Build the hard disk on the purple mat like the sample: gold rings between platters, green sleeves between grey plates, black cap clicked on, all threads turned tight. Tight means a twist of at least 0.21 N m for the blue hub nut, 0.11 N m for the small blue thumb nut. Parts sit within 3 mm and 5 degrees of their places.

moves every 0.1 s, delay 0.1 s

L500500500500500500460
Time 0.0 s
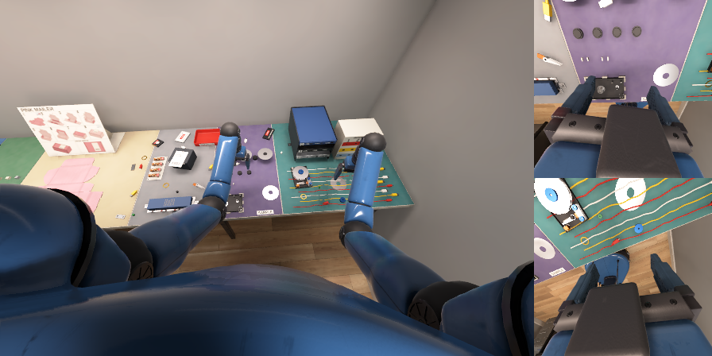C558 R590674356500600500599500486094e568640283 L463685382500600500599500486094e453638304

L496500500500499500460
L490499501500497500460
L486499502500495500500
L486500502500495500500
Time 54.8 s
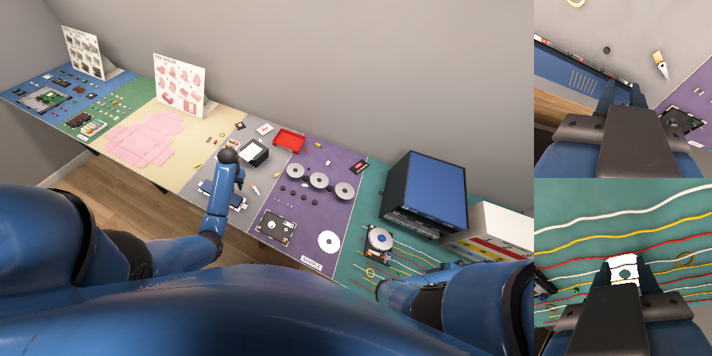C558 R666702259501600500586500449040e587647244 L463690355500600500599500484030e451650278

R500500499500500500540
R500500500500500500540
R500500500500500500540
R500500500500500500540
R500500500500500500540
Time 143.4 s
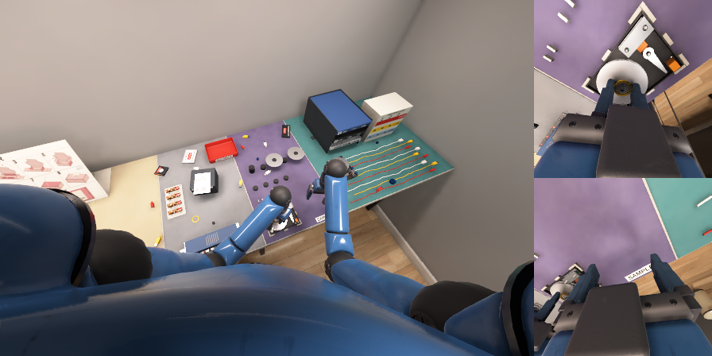C558 R560690341499600501600501494094e556650263 L511700318500600499578500438032e456653262

hold
hold
hold
L500499500501500500510
L500499500501500500506
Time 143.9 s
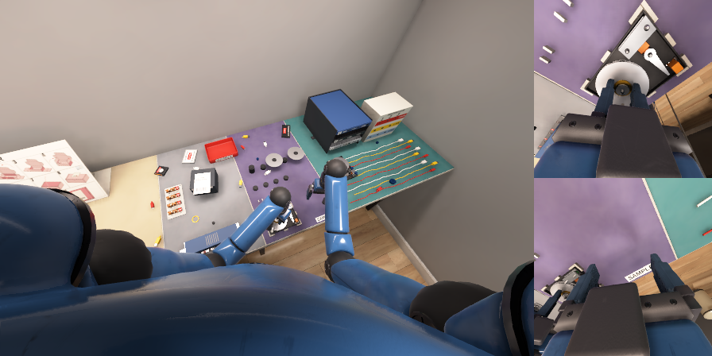C558 R560690341499600501600501494094e556650263 L511702318500600499578500438032e456653262

hold
hold
hold
hold
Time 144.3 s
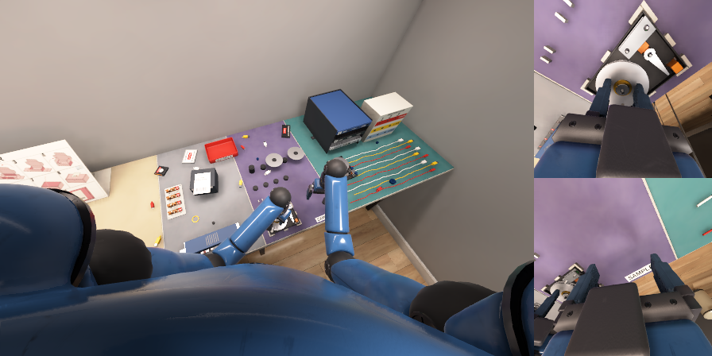C558 R560690341499600501600501494094e556650263 L511702318500600500578500438040e456653262

L500496500
L500489500
L500482500500501500500
L500479500500503500500
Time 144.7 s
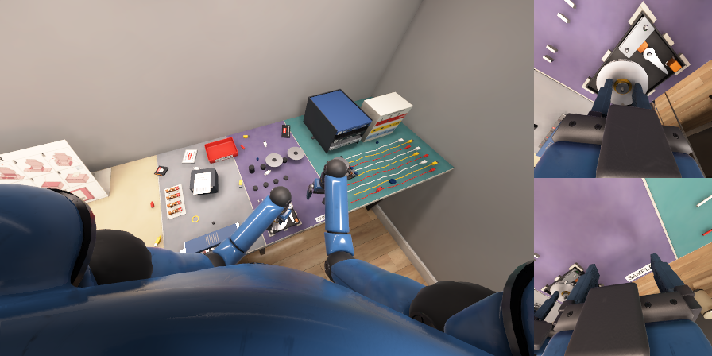C558 R560690341499600501600501494094e556650263 L511700319500600500578500438038e456653262

L500480500500505500540
L500484500499507500540
L500490500499507500540
L500496500500503500540
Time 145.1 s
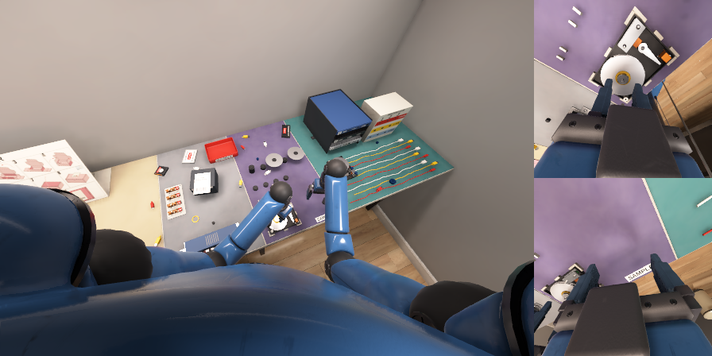C558 R560690341499600501600501494094e556650263 L511691319500600500574500432038e457652263

L500499499500501500540
L500500499500500500531
hold
hold
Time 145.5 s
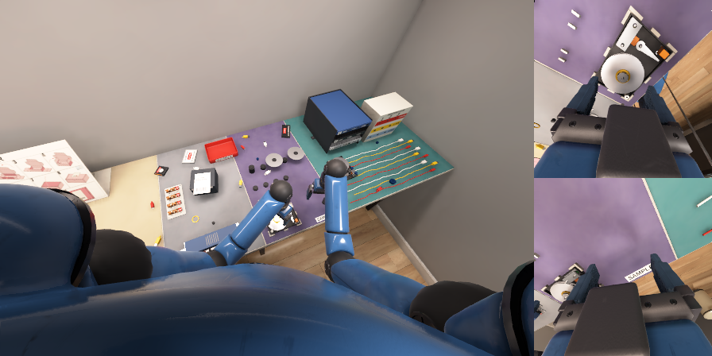C558 R560690341499600501600501494094e556650263 L511690318500600499571500430094e457652263

hold
B501497501
B504490504
B510479507
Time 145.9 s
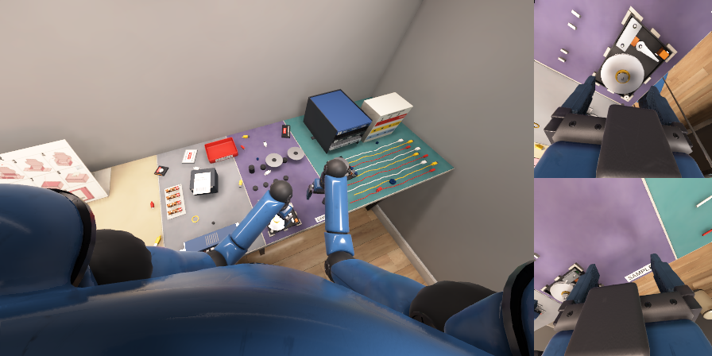C558 R560690341500600501600500494094e556650263 L511690318500600500572500430094e458652263

B515468511
B519459514
B522452517
B525446518
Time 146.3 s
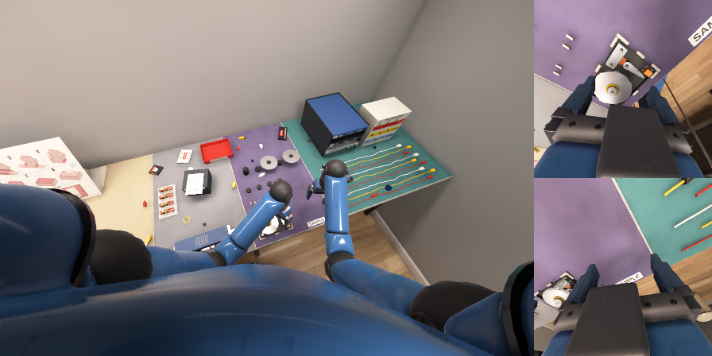C558 R560690341500600501600500494094e554650262 L511690318500600500572500430094e455652263

B527443520
B527442521
B526444520
B525446519
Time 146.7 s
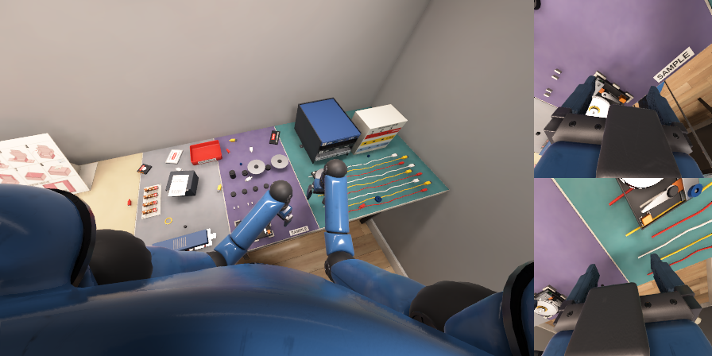C558 R560690341499600501600501494094e552650261 L511690318500600500572500430094e454652263

B523451517
B520458515
B515467512
B510477508
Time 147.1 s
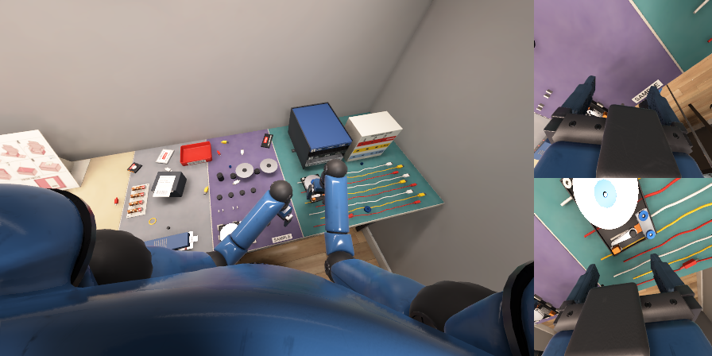C558 R559691341499600500600501494094e552650262 L510690318499600499572500430094e454652263

L497499499 B506487505
hold
hold
hold
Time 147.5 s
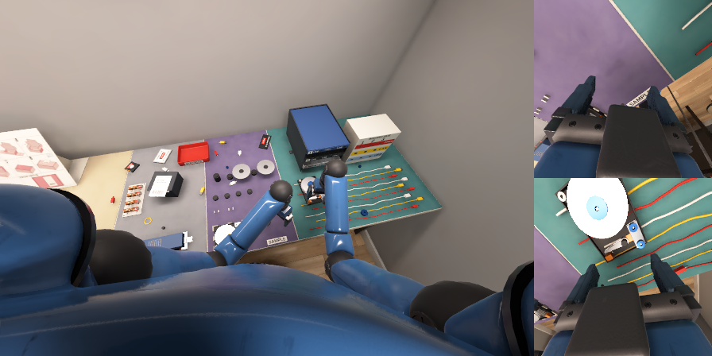C558 R560690341499600500600501494094e555650263 L511690318500600499572500430094e457652263

hold
hold
hold
hold
